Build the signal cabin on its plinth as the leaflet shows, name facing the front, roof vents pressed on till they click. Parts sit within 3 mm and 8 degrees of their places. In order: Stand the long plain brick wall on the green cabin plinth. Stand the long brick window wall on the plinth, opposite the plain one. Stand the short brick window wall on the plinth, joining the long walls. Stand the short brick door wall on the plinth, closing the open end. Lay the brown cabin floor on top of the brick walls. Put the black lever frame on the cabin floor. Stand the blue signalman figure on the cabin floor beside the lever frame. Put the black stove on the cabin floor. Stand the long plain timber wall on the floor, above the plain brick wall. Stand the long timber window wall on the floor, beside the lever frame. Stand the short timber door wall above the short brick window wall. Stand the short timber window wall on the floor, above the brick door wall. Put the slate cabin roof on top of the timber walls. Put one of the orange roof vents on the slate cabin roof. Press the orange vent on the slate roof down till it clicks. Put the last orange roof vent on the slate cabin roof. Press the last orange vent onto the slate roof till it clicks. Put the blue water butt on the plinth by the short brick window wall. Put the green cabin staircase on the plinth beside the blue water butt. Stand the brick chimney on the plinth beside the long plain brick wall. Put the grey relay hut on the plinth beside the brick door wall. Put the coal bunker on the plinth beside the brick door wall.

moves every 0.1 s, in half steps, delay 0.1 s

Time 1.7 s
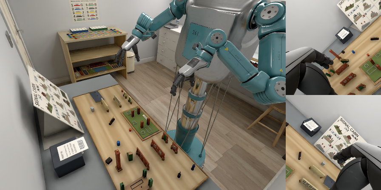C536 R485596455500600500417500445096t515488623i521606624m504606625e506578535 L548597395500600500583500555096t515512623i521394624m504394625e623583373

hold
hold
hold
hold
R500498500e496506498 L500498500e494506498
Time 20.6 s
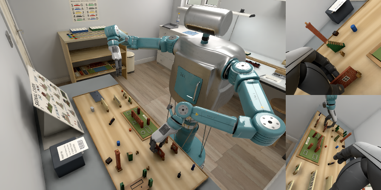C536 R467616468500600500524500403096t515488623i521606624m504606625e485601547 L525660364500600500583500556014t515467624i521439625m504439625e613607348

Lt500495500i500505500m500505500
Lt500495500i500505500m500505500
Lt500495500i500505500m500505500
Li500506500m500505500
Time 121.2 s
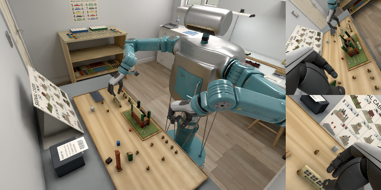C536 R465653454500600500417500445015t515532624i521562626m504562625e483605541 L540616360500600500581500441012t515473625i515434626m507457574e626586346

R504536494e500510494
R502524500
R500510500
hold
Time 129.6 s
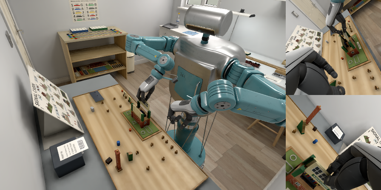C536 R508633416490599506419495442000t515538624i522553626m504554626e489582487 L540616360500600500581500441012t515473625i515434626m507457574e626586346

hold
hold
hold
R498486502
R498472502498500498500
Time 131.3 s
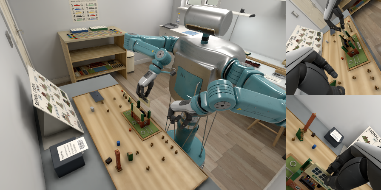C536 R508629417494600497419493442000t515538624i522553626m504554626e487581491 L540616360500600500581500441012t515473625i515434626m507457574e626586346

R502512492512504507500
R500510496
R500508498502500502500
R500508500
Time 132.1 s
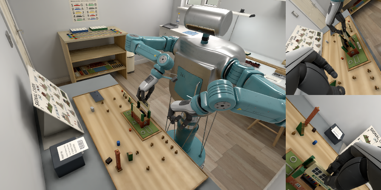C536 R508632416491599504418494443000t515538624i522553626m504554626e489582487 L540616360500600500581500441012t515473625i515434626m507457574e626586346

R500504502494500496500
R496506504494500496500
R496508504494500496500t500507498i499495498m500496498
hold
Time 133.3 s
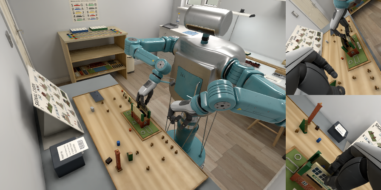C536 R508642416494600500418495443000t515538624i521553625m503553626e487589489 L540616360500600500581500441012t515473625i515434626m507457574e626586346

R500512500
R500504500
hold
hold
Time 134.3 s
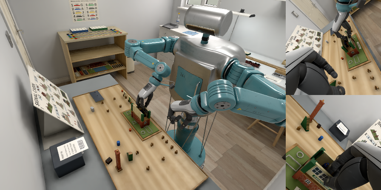C536 R508644416494600500418495443004t515536625i521555626m503555626e487590489 L540616360500600500581500441012t515473625i515434626m507457574e626586346

Rt500495500i500507500m500506500
Rt500497500
Ri500504500
Rm501501500
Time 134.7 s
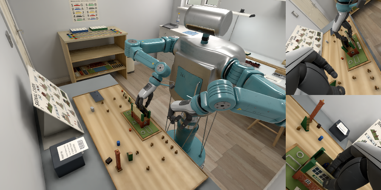C536 R508644416494600499418495443014t515532625i521561626m503561626e487590489 L540616360500600500581500441012t515473625i515434626m507457574e626586346

R500492500
R500478500
R500468500e500476502
R500468500
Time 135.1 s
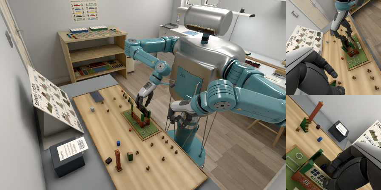C536 R508640416494600499418495443014t515532625i521561625m504561626e487588489 L540616360500600500581500441012t515473625i515434626m507457574e626586346

R500476500
R500488500
hold
hold
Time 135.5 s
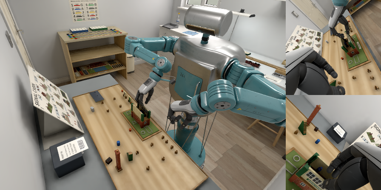C536 R508637416494600499418495443014t515532625i521561625m504561626e487585490 L540616360500600500581500441012t515473625i515434626m507457574e626586346

R491492514t500499500i500501500m500501500
R480488533
R467494558500500498500
R456506580500500496500e471500593
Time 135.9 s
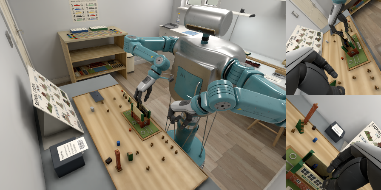C536 R504636423494600499418495443016t515531625i522562625m504562626e484585497 L540616360499600500581500441012t515473625i515434626m507457574e626586346

R450514590500502496500
R447518594500502496500
R447524594502502496500
R447526592502502496500
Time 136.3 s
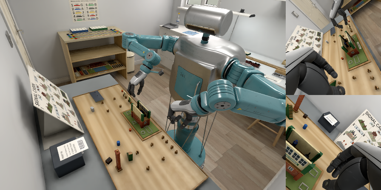C536 R493639442497600499417497444016t515531625i522562625m504562626e480588521 L540616360499600500581500441012t515473625i515434626m507457574e626586346

R452532586500502496500e508514613
R456540576500500496500
R469542553
R485538527
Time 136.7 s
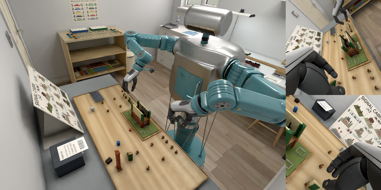C536 R485647458499600499417499444016t515531625i522562625m504562626e482592541 L540616360500600500581500441012t515473625i515434626m507457574e626586346

R496522510
hold
hold
R500500500
hold
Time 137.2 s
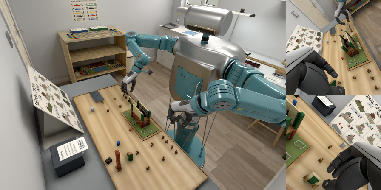C536 R484650459499600500417499444016t515531625i522562625m504562626e483593543 L540616360500600500581500441012t515473625i515434626m507457574e626586346

R502506496
R506516490500502500500
R509530486
R511540487
R507540488
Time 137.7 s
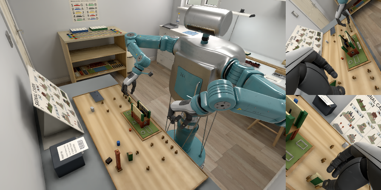C536 R485654457499600500417499445016t515531625i522562625m504562626e482596539 L540616360500600500581500441012t515473625i515434626m507457574e626586346

R504534494
R502522498
R500510500
hold
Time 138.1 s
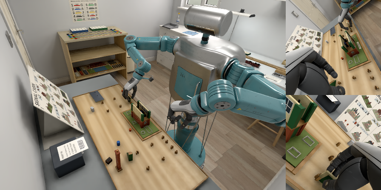C536 R486660456499600500417499445016t515531625i522562625m504562626e482599538 L540616360500600500581500441012t515473625i515434626m507457574e626586346

hold
Rt500506500i500495500m500494500
hold
Rt500506500i500494500m500494500
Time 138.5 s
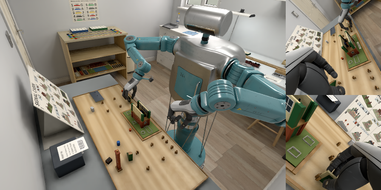C536 R486660456499600500417499445009t515535625i522559626m504558626e482599538 L540616360500600500581500441012t515473625i515434626m507457574e626586346

Rt500506500i500494500m500494500
Rt500505500i500494500m500494500
Rt500503499m500498499
Rt501506497i499497498m500498497
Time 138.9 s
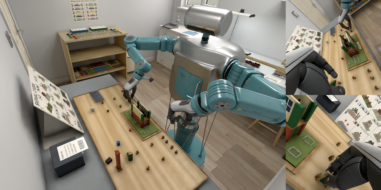C536 R486660456499600500417499445001t515538625i522554626m504554627e482599538 L540616360500600500581500441012t515473625i515434626m507457574e626586346

Rt502511496i499495497m500496497
Rt502515494i499493496m500495497
Rt502513495
hold
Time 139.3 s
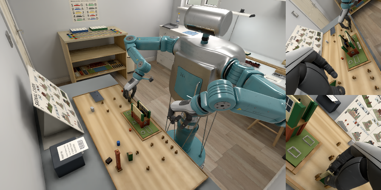C536 R486660456499600500417499445000t515540624i521554625m504554625e482599538 L540616360500600500581500441012t515473625i515434626m507457574e626586346

Rt501512496i499492497
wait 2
R500482500e498482500
R500460500
R502436494502492500500
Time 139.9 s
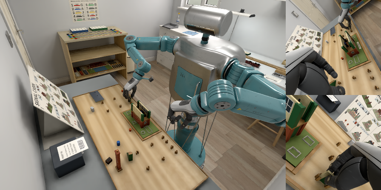C536 R486658456499600500417499445000t515540624i521554625m504554625e481596538 L540616360500600500581500441012t515473625i515434626m507457574e626586346

R507422486502482500500
R515418471502476500500
R522424457500472502500
R520446459500468502500
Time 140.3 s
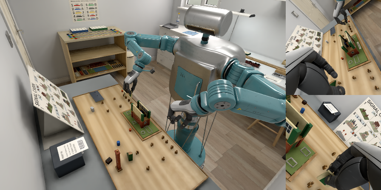C536 R488642452499600501424500434000t515540624i521554625m504554625e481588536 L540616360500600500581500441012t515473625i515434626m507457574e626586346

R516470469500464502500e500478492
R513482475500462502500
R513484471500462502500
R518482465500462502500
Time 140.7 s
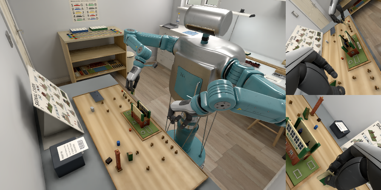C536 R492636445497600500444499417000t515540624i521554625m504554625e481585534 L540616360500600500581500441012t515473625i515434626m507457574e626586346

R520482459500462502500
R522484455500462504500
R524484451500462504500
R527482449500462502500
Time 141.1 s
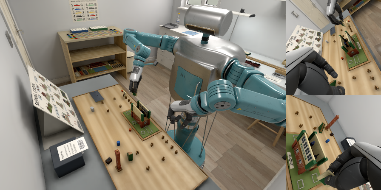C536 R496632436495600500469498405000t515540624i521554625m504554625e480584527 L540616360500600500581500441012t515473625i515434626m507457574e626586346

R527482449498464502500
R524484451498464502500e502488458
R524484451498462502500
R524484453498462502500
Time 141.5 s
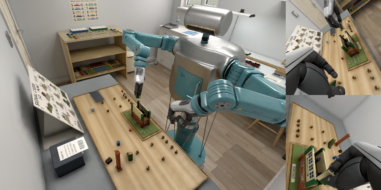C536 R501629425493600498496497400000t515540624i521554625m504554625e480581518 L540616360500600500581500441012t515473625i515434626m507457574e626586346

R522486455498462502500
R520488459498462502500
R518490465498462502500
R513494473498464502500
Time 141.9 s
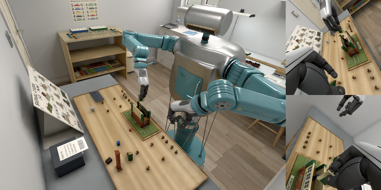C536 R506626416493600495523496403000t515540624i521554625m504554625e481583510 L540616360500600500581500441012t515473625i515434626m507457574e626586346

R513498475498464502500
R520504463498466502500
R524512453498470502500
R520524459498476502500
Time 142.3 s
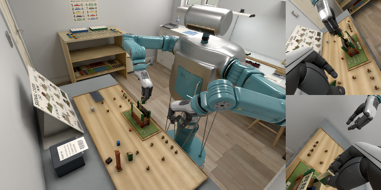C536 R509626409494599492547496412000t515540624i521554625m504554625e483586501 L540616360500600500581500441012t515473625i515434626m507457574e626586346

R511532477498484502500
R502524492t500512496e502510490
Re500498498
R500500500500500500500
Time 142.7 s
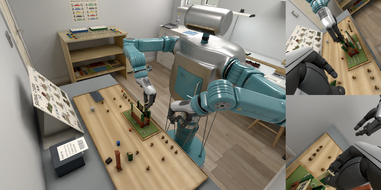C536 R511631404494599490555495417000t514540624i521554625m504554625e484589497 L540616360500600500581500441012t515473625i515434626m507457574e626586346

hold
R500500500
R500502500500498500500
R502506500502496500500
R502508500504494502500
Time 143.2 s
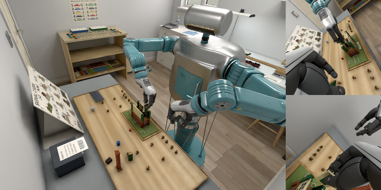C536 R512631404494599491557496418000t514540624i521554625m504554625e484589497 L540616360500600500581500441012t515473625i515434626m507457574e626586346

R502510500504494502500
R502508500
R502508502502498500500
R500508500
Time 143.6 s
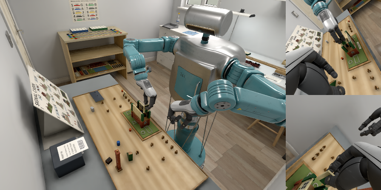C536 R512633405493599492559498419000t514540624i521554625m504554625e484590496 L540616360500600500581500441012t515473625i515434626m507457574e626586346

R500508500
hold
R502502502
R500502502502500498500
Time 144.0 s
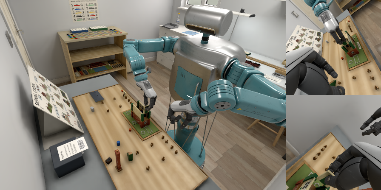C536 R512634405493600493559498420000t514540624i521554625m504554625e484590496 L540616360500600500581500441012t515473625i515434626m507457574e626586346

R496504498506500490500
R494506496509500486500
R494508496507500488500
R496506498504500494500
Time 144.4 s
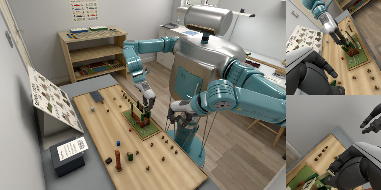C536 R511635404500600498559498420000t514540624i521554625m504554625e485592494 L540616360500600500581500441012t515473625i515434626m507457574e626586346

hold
R500500498
R500500500500500500500
R500500500
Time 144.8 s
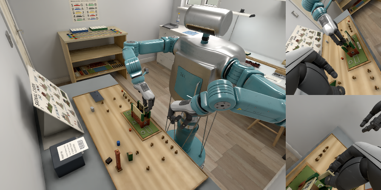C536 R511636404501600498559498419000t514540624i521554625m504554625e485593493 L540616360500600500581500441012t515473625i515434626m507457574e626586346

R500504500
R500516500
R500528500500502500500
R500536500
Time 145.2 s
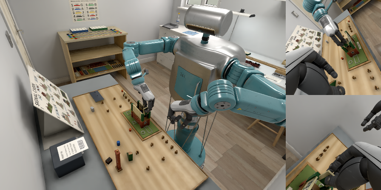C536 R511639404501600498559498419000t514540624i521554625m504554625e485595493 L540616360500600500581500441012t515473625i515434626m507457574e626586346

R500540500
R498534500e500512502
R500524500
R500512500
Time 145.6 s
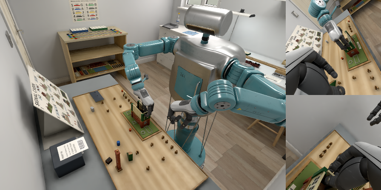C536 R511645404501600498559498419000t514540624i521554625m504554625e485597493 L540616360500600500581500441012t515473625i515434626m507457574e626586346

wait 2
R500502500t500506498i500496499m500498499
Rt500499500i500499500m500499500
Ri500501500m500501500
Rt500499500i500502500m500502500
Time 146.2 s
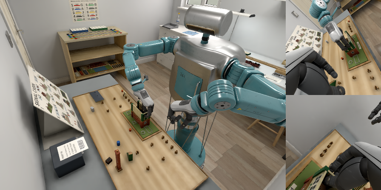C536 R511646404501600498559498419001t514538624i521554625m504554625e485598494 L540616360500600500581500441012t515473625i515434626m507457574e626586346

Rt500499500i500503500m500503500
Rt500498500i500503500m500503500
Rt500495500i500505500m500505500
Rt501496500
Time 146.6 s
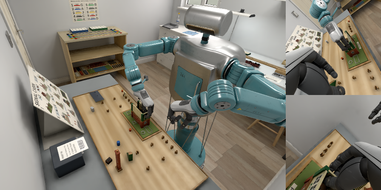C536 R511646404501600498559498419006t514536624i521557625m504558625e485598494 L540616360500600500581500441012t515473625i515434626m507457574e626586346

hold
hold
R500492500
R500478500
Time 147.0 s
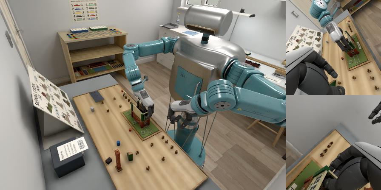C536 R511646404501600498559498419013t515533624i521561625m504561625e485598494 L540616360500600500581500441012t515473625i515434626m507457574e626586346

R500468500
R500468500
R500476500
R500488500
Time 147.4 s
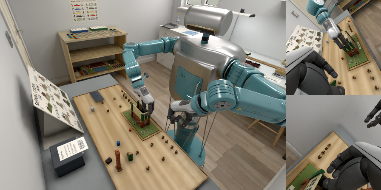C536 R511640404501600498558498419013t515533624i521561625m504561625e485595493 L540616360500600500581500441012t515473625i515434626m507457574e626586346

hold
hold
R494484510500506500500t500498500i500501500m500501500
R489470521500512500500
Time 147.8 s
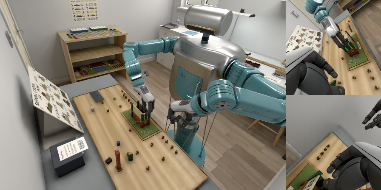C536 R511639404501600498558498419013t515533624i521561625m504561625e485594494 L540616360500600500581500441012t515473625i515434626m507457574e626586346

R480470537500518500500
R474484549500524500500e481478563
R476494547500530500500
R480500537500534500500
